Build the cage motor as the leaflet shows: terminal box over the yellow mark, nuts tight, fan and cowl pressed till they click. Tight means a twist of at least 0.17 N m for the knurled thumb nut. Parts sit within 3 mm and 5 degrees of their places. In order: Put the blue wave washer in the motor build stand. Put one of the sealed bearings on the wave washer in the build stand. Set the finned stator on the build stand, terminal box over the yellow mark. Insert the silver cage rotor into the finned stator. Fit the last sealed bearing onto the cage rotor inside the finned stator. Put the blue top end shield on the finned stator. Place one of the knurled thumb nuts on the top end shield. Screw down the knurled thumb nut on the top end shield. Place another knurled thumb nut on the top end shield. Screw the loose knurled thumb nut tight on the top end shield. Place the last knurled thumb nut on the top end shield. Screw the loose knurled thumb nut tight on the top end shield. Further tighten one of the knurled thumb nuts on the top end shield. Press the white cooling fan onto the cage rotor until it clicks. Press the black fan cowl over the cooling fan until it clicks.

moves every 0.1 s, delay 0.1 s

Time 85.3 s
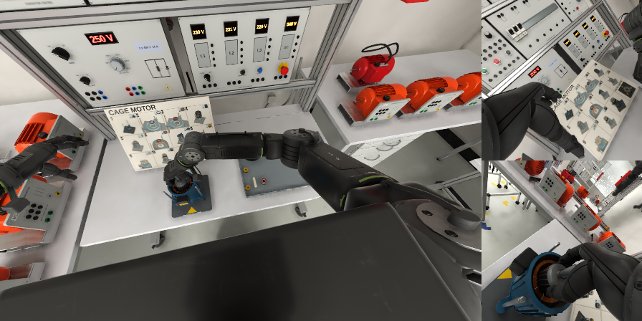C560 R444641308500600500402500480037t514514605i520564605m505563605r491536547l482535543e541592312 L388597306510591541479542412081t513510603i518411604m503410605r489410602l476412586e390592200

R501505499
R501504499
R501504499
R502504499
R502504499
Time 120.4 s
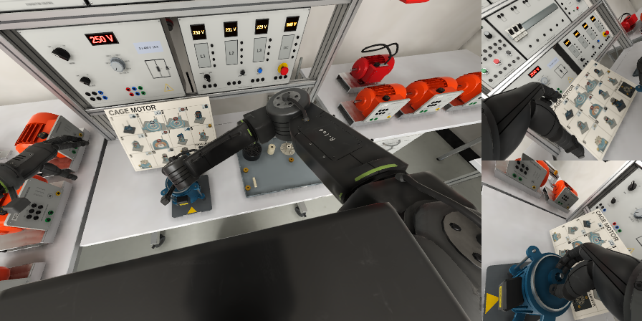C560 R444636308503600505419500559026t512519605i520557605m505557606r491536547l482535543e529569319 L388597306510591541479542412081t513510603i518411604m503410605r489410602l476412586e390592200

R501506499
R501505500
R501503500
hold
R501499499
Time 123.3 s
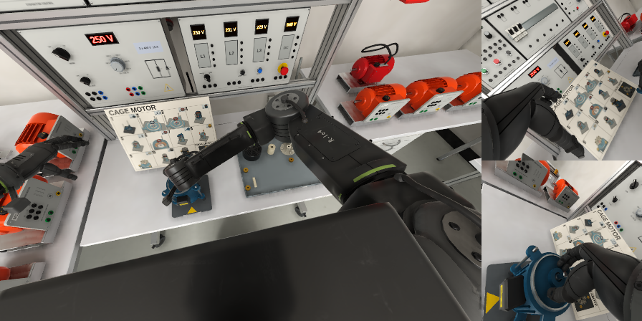C560 R444637308503600505419500559041t513513605i520566605m505566606r491534555l482533549e529570319 L388597306510591541479542412081t513510603i518411604m503410605r489410602l476412586e390592200

R501470499r500500501
R501462499
R501465499l501500501
R501476499e499484503
hold
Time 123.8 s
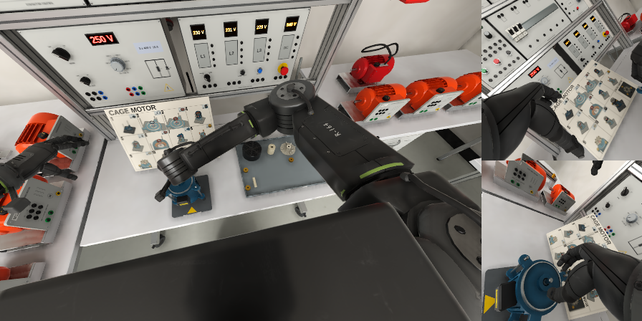C560 R444625308503600505419499559041t513513605i520566605m505566606r491534556l482533550e530564321 L388597306510591541479542412081t513510603i518411604m503410605r489410602l476412586e390592200

hold
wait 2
Ri500501500m500499499
Rt500495501i499506501m499492496
Rt500487501i496514501m499481485
Rt500481499i494519499m500474470
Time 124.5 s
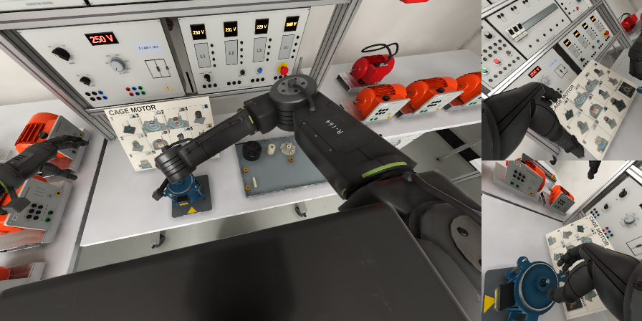C560 R444624308503600505419500559042t512510605i520569606m505561603r491534556l482533550e530562321 L388597306510591541479542412081t513510603i518411604m503410605r489410602l476412586e390592200

Rt500482498i495517498m501479466
Ri496510497m501490473
hold
Rm500500494
hold
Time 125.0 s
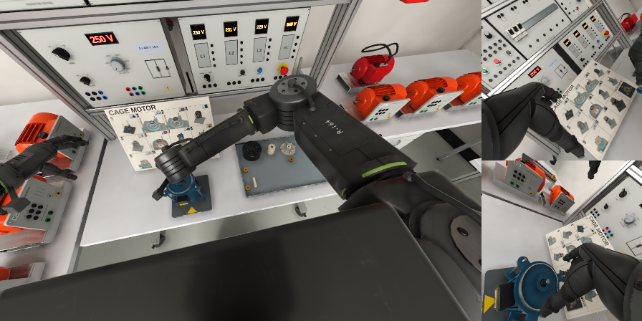C560 R444624308503600505419500559058t512490603i513586605m505537564r491534556l482533550e530562321 L388597306510591541479542412081t513510603i518411604m503410605r489410602l476412586e390592200

hold
hold
R516500506503504504500t500506501i500497500
R531502513507508509500t500512501i500492500
R546503520510513513500t500515501i500489500
R554504522511515514500t500512500e554515505
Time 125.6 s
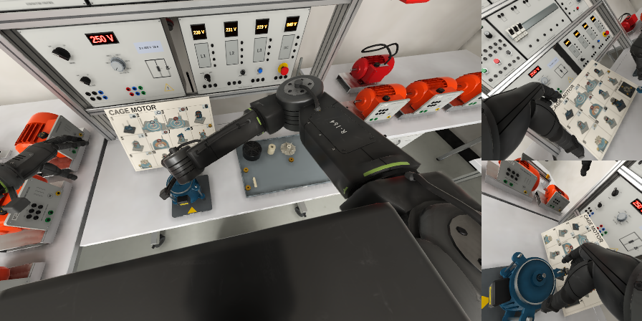C560 R451625312496599511424490564044t513501605i513577606m505537563r491534556l482533550e538565323 L388597306510591541479542412081t513510603i518411604m503410605r489410602l476412586e390592200

R559504525511517514500t500511500i500492499e556515501
R561505526510518512500t500512500i500489500e557513498
R563506528508519509500t500504500i500496500m500500499e557511495
R565506529504519505500t500508499i500492499m500500498r500500498l500500499e556505493
R565506531499520501500t500501500i500497500m500499500r500499500l500499500e554498492
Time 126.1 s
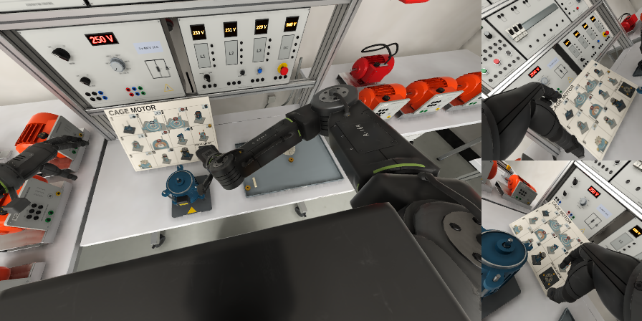C560 R474627323485596525444471578026t512513604i513566605m505537562r491534555l482533550e561570322 L388597306510591541479542412081t513510603i518411604m503410605r489410602l476412586e390592200

R564505532494520498500t500503500i500496500m500500501e551491491
R560505530489519495500t500503500i500496500m500500501e545486491
R555507528485517494500t500501500i500499500e539486490
R548519525484515494500r500501500e530491491
R541535522484513495500e522501491
